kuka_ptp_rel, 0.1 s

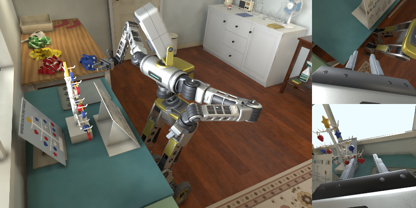R joints 40 125 -117 102 -116 -80 20, 200 -565 261, 99 11 0, 11 -99 1, 52. L joints 93 109 -80 134 -57 83 132, 249 303 279, 7 -50 -86, -96 -26 7, 36. Torso joints 375. Base. Camera 833 878 1026, -52 -62 -58, -78 63 2

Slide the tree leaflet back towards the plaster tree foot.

R: PTP_REL {A1 -0.02, A2 0.05, A3 0.03, A4 0.01, A5 -0.01, A6 -0.02, A7 0.05}
L: PTP_REL {A1 -0.02, A2 0.40, A3 0.25, A4 -0.04, A5 0.02, A6 0.36, A7 -0.42}
